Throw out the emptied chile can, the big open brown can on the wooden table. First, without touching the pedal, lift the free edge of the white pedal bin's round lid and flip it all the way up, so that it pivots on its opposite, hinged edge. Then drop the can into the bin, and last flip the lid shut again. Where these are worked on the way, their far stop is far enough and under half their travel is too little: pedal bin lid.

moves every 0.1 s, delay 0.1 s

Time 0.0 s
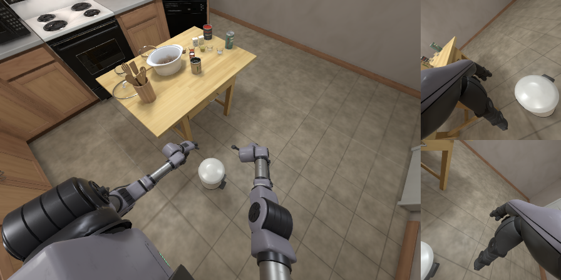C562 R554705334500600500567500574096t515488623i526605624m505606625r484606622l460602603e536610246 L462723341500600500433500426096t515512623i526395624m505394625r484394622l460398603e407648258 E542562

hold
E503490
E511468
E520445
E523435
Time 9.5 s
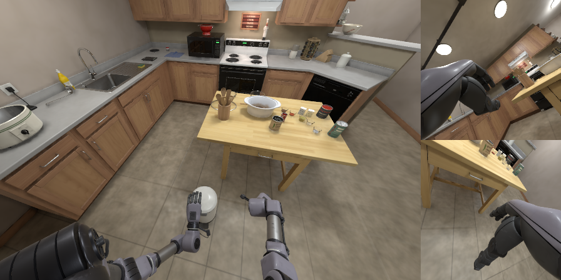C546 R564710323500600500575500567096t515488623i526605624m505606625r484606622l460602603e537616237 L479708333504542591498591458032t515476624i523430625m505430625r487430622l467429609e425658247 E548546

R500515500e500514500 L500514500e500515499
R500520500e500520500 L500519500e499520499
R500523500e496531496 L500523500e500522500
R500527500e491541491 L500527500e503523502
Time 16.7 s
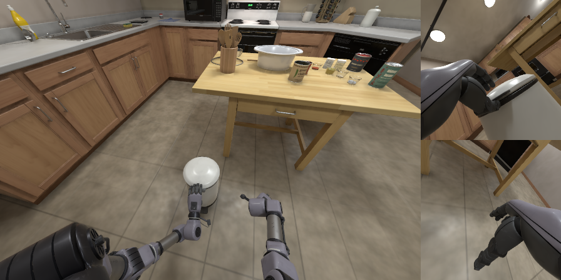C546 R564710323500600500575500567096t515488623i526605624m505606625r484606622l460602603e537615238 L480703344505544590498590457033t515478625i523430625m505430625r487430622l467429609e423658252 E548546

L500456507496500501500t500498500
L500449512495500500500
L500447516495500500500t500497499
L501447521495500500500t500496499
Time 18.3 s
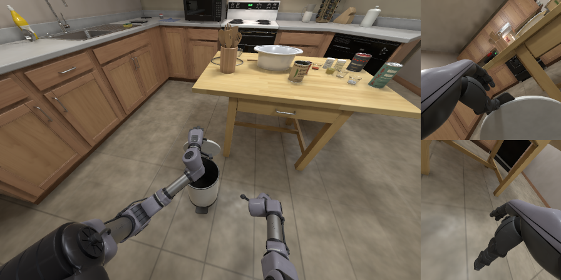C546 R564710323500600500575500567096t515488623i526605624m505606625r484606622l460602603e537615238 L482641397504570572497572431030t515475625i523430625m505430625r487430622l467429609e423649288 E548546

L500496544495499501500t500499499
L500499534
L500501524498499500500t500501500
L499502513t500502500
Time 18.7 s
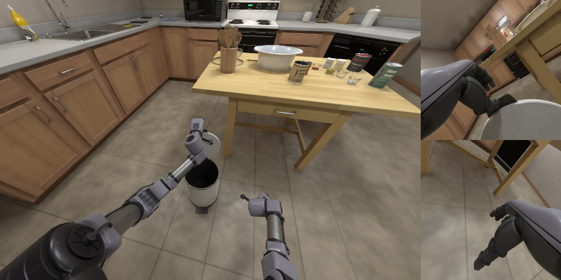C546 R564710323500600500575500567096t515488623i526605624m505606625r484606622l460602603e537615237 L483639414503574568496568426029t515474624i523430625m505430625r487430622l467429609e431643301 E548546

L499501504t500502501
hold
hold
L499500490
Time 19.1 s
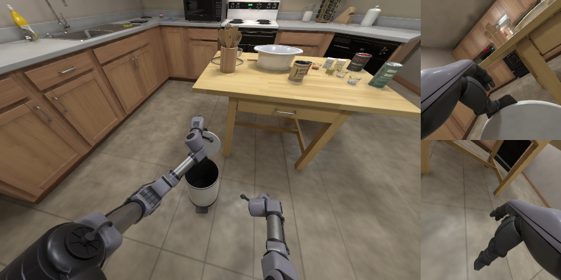C546 R564710323500600500575500567096t515488623i526605624m505606625r484606622l460602603e537615238 L483639416503574567497567426032t515477625i523430625m505430625r487430622l467429609e433641303 E548546

L498496480499500501500
L497480482495500501500
L497462490491500501500
L498450500487501501500
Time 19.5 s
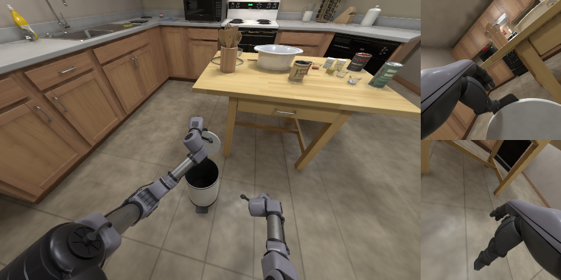C546 R564710322500600500575500567096t515488623i526605624m505606625r484606622l460602603e537615238 L482634409503577564496564423032t515476625i523430625m505430625r487430622l467429609e430642302 E548546

L498447505483502501500
L497447506482503502500
L496446505482503502500
L495446505482503501500
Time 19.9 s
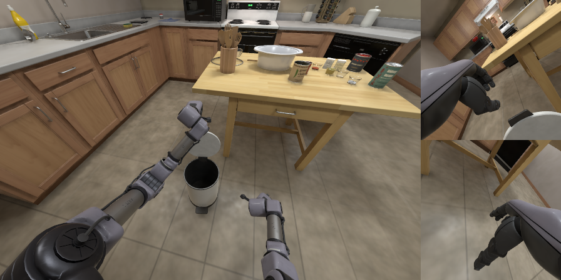C546 R564710323500600500575500567096t515488623i526605624m505606625r484606622l460602603e537615238 L480610410503591541492541409032t515476625i523430625m505430625r487430622l467429609e437627318 E548546

L495445506483503501500
L495446507487504502500
L495447507489504502500
L492448508492505501500
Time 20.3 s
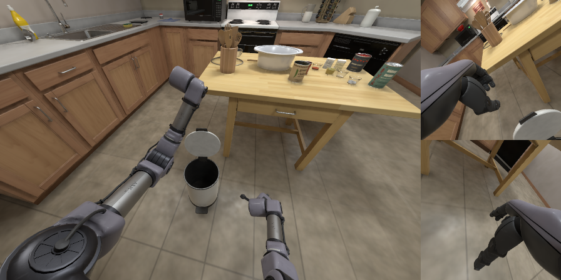C546 R564710323500600500575500567096t515488623i526605624m505606625r484606622l460602603e537615237 L479590412503597523487523404032t515476625i523430625m505430625r487430622l467429609e446611327 E548546

L491450509494506501500
L491459508496506501500
L493470506498504501500
L496484503
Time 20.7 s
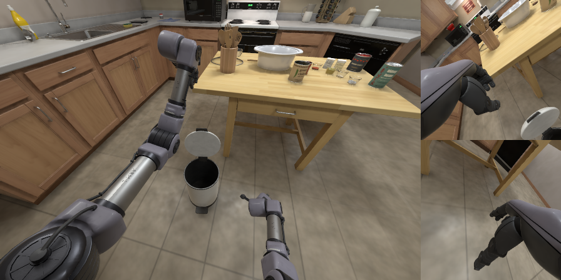C546 R564710323500600500575500567096t515488623i526605624m505606625r484606622l460602603e537615237 L475571415503599514478514403032t515476625i523430625m505430625r487430622l467429609e455589333 E548546

L499495500500501500500
hold
L500500500
hold
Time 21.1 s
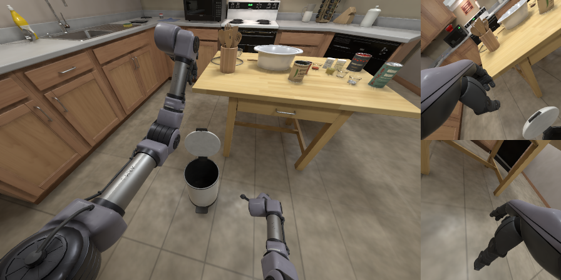C546 R564710323500600500575500567096t515488623i526605624m505606625r484606622l460602603e537615238 L474568415503599513477514404032t515476625i523430625m505430625r487430622l467429609e456584334 E548546

B503502498
B508506495
B513510492
B519515488
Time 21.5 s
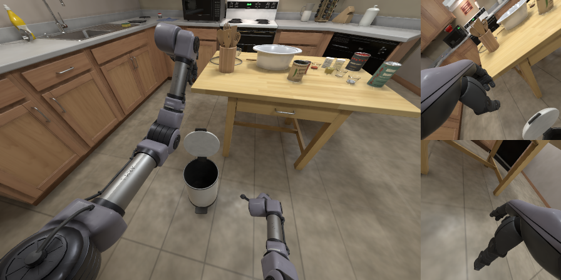C546 R564710322500600500575500567096t515488623i526605624m505606625r484606622l460602603e537615237 L474569415503599513477514404032t515476625i523430625m505430625r487430622l467429609e456584334 E548546

B525519485
B531522482
B535525479
B540529475
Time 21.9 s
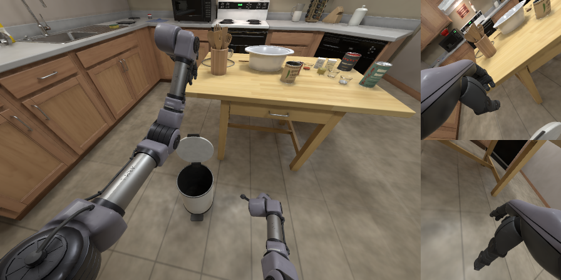C546 R564710323500600500575500567096t515488623i526605624m505606625r484606622l460602603e537615236 L474569415503599513477514404032t515476625i523430625m505430625r487430622l467429609e455584332 E548546

B544532473
B548534471
B552536469
B554538467
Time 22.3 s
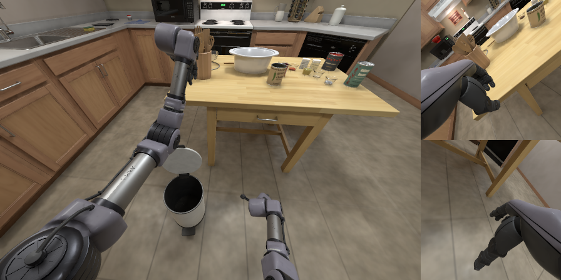C546 R564710323500600500575500567096t515488623i526605624m505606625r484606622l460602603e536615235 L474568415503599513477514404032t515476625i523430625m505430625r487430622l467429609e454584331 E548546

B558541465
B559541464
B560542464
B561543463
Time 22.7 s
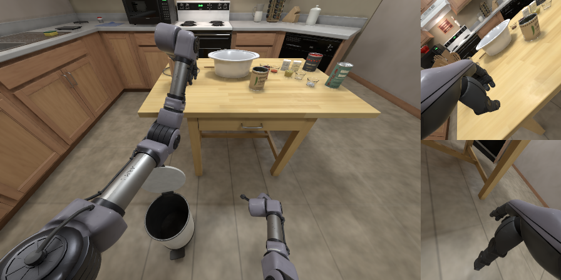C546 R564710323500600500575500567096t515488623i526605624m505606625r484606622l460602603e536615235 L474568415503599513477514404032t515476625i523430625m505430625r487430622l467429609e454584330 E548546

B561543463
B562543463
B560542464
B558541465
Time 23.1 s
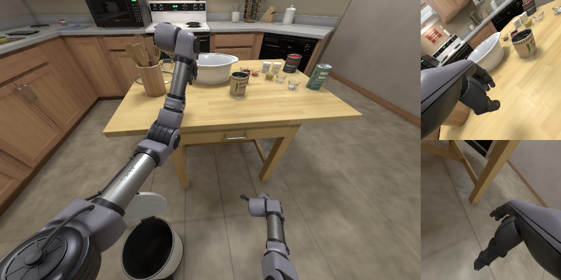C546 R564710323500600500575500567096t515488623i526605624m505606625r484606622l460602603e537615237 L474568415503599513477514404032t515476625i523430625m505430625r487430622l467429609e456584334 E548546

B555539466
B554538467
B550536469
B547534472
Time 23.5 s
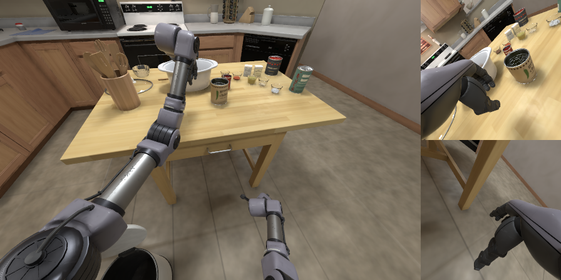C546 R564710323500600500575500567096t515488623i526605624m505606625r484606622l460602603e536615235 L474568415503599513477514404032t515476625i523430625m505430625r487430622l467429609e454584331 E548546

B542530475
B539527477
B533523480
B528521482
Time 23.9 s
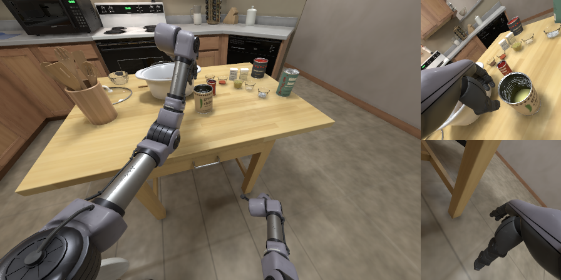C546 R564710323500600500575500567096t515488623i526605624m505606625r484606622l460602603e537615237 L474568415503599513477514404032t515476625i523430625m505430625r487430622l467429609e456584334 E548546

B522517486
B517513490
B512508493
B506504496
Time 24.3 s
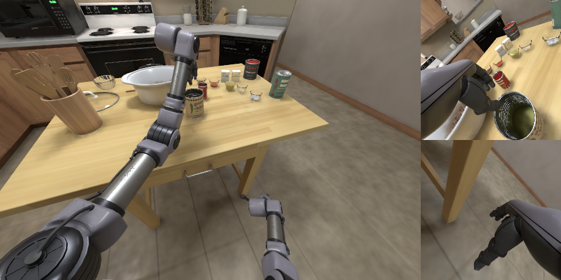C546 R564710323500600500575500567096t515488623i526605624m505606625r484606622l460602603e537615237 L474568415503599513477514404032t515476625i523430625m505430625r487430622l467429609e456584333 E548546

hold
hold
hold
hold
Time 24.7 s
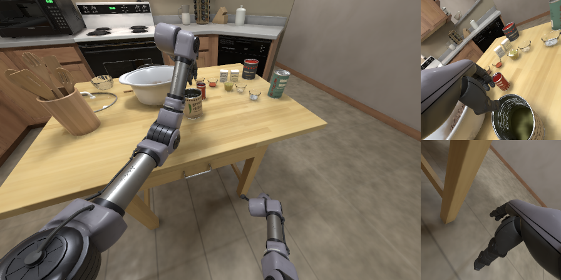C546 R564710323500600500575500567096t515488623i526605624m505606625r484606622l460602603e537615238 L474568415503599513477514404032t515476625i523430625m505430625r487430622l467429609e456584334 E548546

hold
hold
hold
L504512502
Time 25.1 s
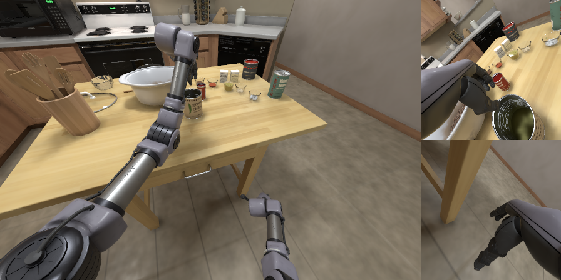C546 R564710323500600500575500567096t515488623i526605624m505606625r484606622l460602603e537615238 L474568415503599513477514404032t515476625i523430625m505430625r487430622l467429609e456584334 E548546

L508523505t500497500i500502500m500502500r500502500l500502500
L507532504t500498500r500504500l501504500
L503534502t500492498i500503499r501506500l501505500
L500530500t500498500i500501500m500501500r500501500l500501500
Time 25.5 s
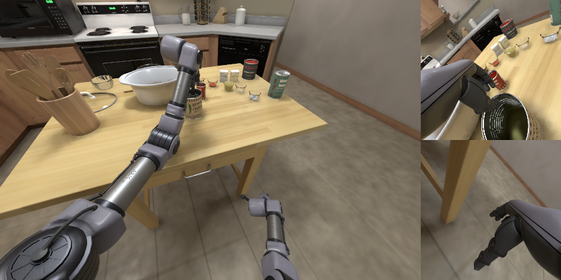C546 R564710323500600500575500567096t515488623i526605624m505606625r484606622l460602603e537615238 L477578417503599513477514404028t515474625i522432625m505431625r487432622l467432609e455590333 E548546

L499521500t500496500i500504500m500504500r500503500l501502500
L499511500m500505500r500505500l501505500
L500501500t500496500i500504500m500505500l501505500
L500500500t500496500i500504500m500505500r500505500l501505500
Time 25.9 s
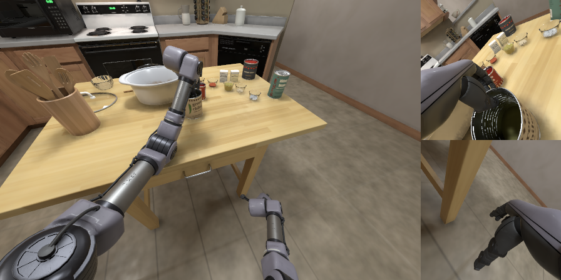C546 R564710323500600500575500567096t515488623i526605624m505606625r484606622l460602603e537615238 L477584417504599514477514404018t515469624i522436625m505436625r488438622l469437609e452596333 E548546

Lt500496500i500504500m500505500r500505500l501505500
Lt500496500i500504500m500505500r500505500l501505500
Lt500496500i500504500m500505500r501506500l501505500
L500498500t500496500i500504500m500505500r501506500l501505500
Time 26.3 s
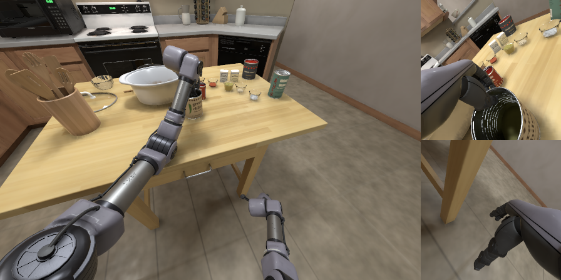C546 R564710323500600500575500567096t515488623i526605624m505606625r484606622l460602603e537615238 L477584417503599514477514404008t515464624i522441625m505442625r488444622l470443609e452596333 E548546

L500494500t500495500i500505500m500505500l501505500
L500491501t500495500i500505500m500505500
L500491500t500495500i500505500m500505500
Lt500496499i500502500m500502499r500502500l500502500
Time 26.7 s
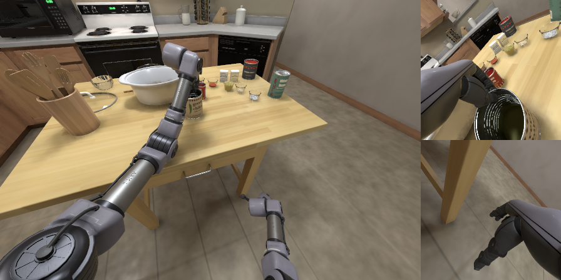C546 R564710323500600500575500567096t515488623i526605624m505606625r484606622l460602603e537615238 L477581417503599513477514404000t515461625i521445625m505446626r489449622l471447609e453594333 E548546

L500498500t501485494i500506497m500504497r500503500l501502500
Lt503475489i499511495m500506496
Lt504473487i499513494m500508496
Lt503482492i499510496m500506497
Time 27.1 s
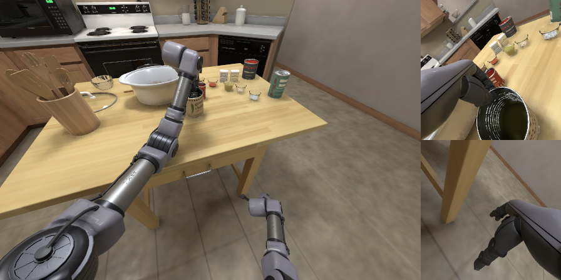C546 R564710323500600500575500567096t515488623i526605624m505606625r484606622l460602603e537615238 L477580417503599513477514404000t515458624i521446625m505447625r489451622l471450609e453593333 E548546

Lt501495498i500503499m500502499r500500499
Lt500502500i500499500m500499500r500499500l500499500
Ll500498500
Lt500501500i500499500m500499500r500498500
Lt500501500i500499500m500499500r500498500l500498500
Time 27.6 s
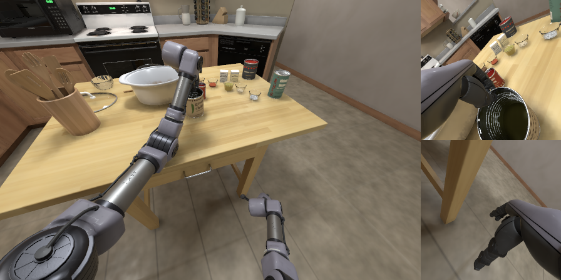C546 R564710323500600500575500567096t515488623i526605624m505606625r484606622l460602603e537615238 L477580417503599513477514404001t515460624i521444625m505445626r489450622l471448609e453593333 E548546

Lt500504500i500497500m500497500r500496500l499496500
Lt500507500i501494500m500493500r499492500l498491500
Lt500509500i501492500m500492500r499490500l497488500
Lt500506500l498491500
Lr499494500
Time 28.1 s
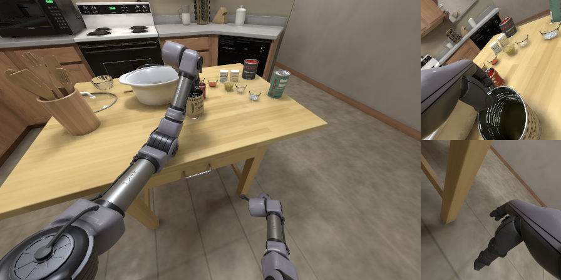C546 R564710323500600500575500567096t515488623i526605624m505606625r484606622l460602603e537615238 L477580417503599513477514404013t515467624i522438625m505439626r488442622l469440609e453593333 E548546

Li500499500
L500501500499500500500i500501500
L500503501497500501500
L501505502495500501500
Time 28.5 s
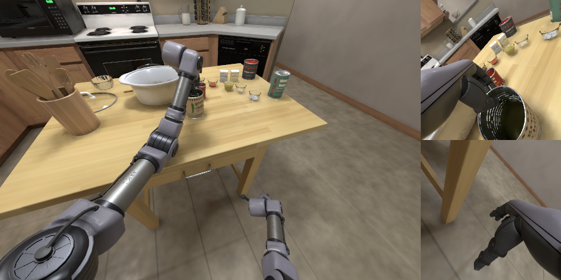C546 R564710323500600500575500567096t515488623i526605624m505606625r484606622l460602603e537615238 L477581417503599513477513404019t515470624i522435625m505436626r488436622l468435609e453593333 E548546

L502508502492500502500
L502509502491500502500t500499500i500502500m500503499r500502500l500502500
L502509502491500502500t500496500i500505500m500506499r500505500l501505500
L501507502494500502500i500505500m500506500
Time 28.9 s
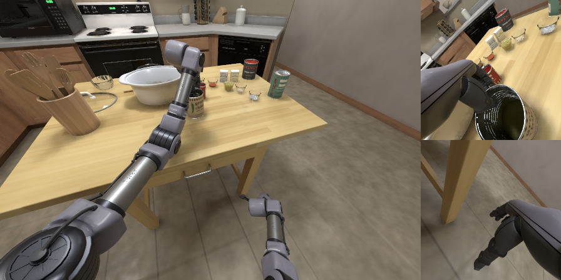C546 R564710323500600500575500567096t515488623i526605624m505606625r484606622l460602603e537615238 L477584417501600501477501403017t515469624i522437625m505438625r488437622l468436609e457587333 E548546

Lt500496500i499506500m500505500r500505500l501505500
L501501500499500501500t500496500i499506500m500499500r500505500l501505500
Li499506500r500505500l501505500
L500500500t500496500i499506499r500505500l501505500
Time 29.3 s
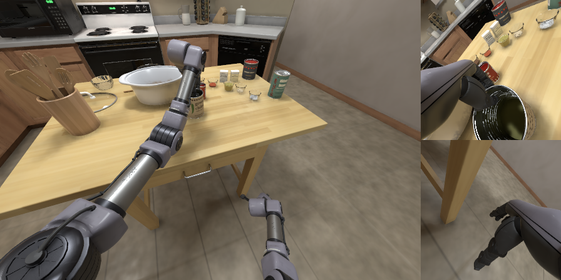C546 R564710323500600500575500567096t515488623i526605624m505606625r484606622l460602603e537615238 L478585417499600497477496403006t515464624i521444626m505442625r488444622l470443609e459585333 E548546

Lt500496500r500505500l501504500
Lt500496500i500501500
Lt501494498i500504499m500502500l500502500
Lt502483493i499511496m500505498
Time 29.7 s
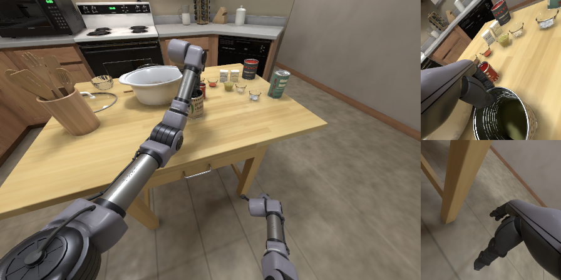C546 R564710323500600500575500567096t515488623i526605624m505606625r484606622l460602603e537615238 L478585417499600497477496403004t515462625i521447626m505440625r489449622l471447609e459585333 E548546

Lt504474487i499517492m500508497
Lt504474487i499518491
L500498500t505474487i498520491m500505498r500506497l500502500
L500492498t505475488
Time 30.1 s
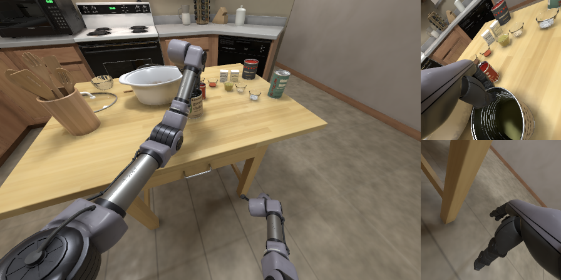C546 R564710323500600500575500567096t515488623i526605624m505606625r484606622l460602603e537615238 L478585417499600497477496403000t514458623i521447626m505445624r489449622l471448609e459585333 E548546

L499484496500501499500
L498475494r500503498
L498471493
L499474493
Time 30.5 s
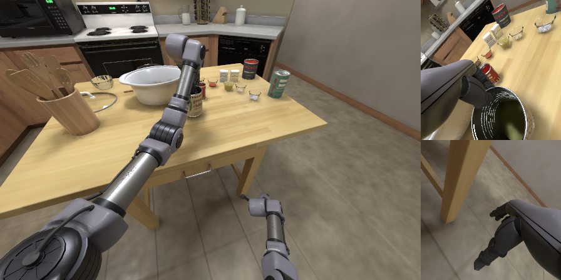C546 R564710323500600500575500567096t515488623i526605624m505606625r484606622l460602603e537615238 L477578416500600497476497403000t514458623i521448626m505446623r489451621l471450609e460580334 E548546

L499481495
L499490497
Li498520490r500502499
hold
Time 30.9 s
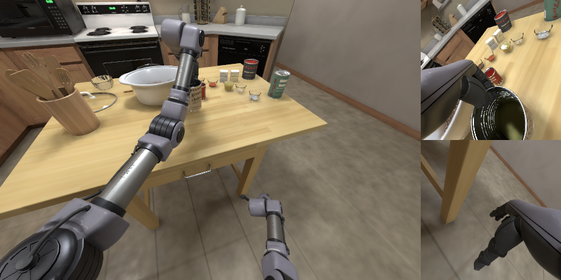C546 R564710323500600500575500567096t515488623i526605624m505606625r484606622l460602603e537615238 L477571414500600497476497403000t514458623i521448626m505446623r489450621l471450609e461576334 E548546

hold
hold
B497498502
B492494505
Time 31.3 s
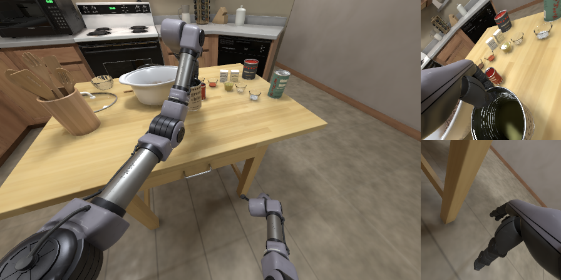C546 R564710323500600500575500567096t515488623i526605624m505606625r484606622l460602603e537615238 L477571414500600497476497403000t514458623i521448626m505446623r489450621l471450609e461576334 E548546

B486489509
L499501498 B480485512
B474481515
B469477518
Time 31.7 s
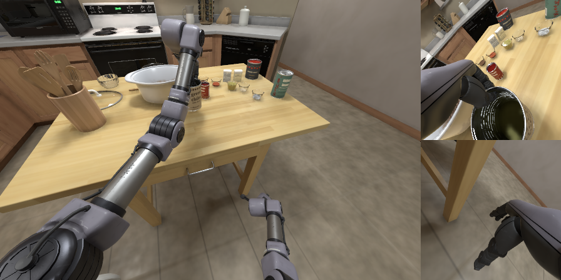C546 R564710323500600500575500567096t515488623i526605624m505606625r484606622l460602603e537615237 L477571414500600497476497403000t514458623i521448626m505446623r489450621l471450609e461576333 E548546

B465473522
B461470525
B457467527
B452463529
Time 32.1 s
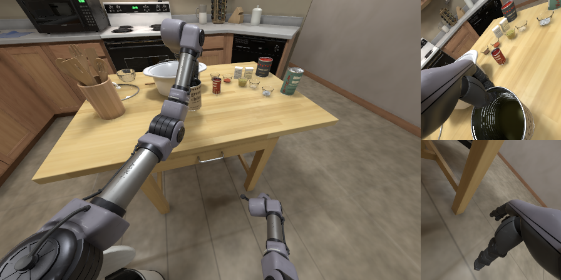C546 R564710323500600500575500567096t515488623i526605624m505606625r484606622l460602603e537615238 L477571414500600497476497403000t514458623i521448626m505446623r489450621l471450609e461576333 E548546

B450462530
B448459533
B445457535
B444456535
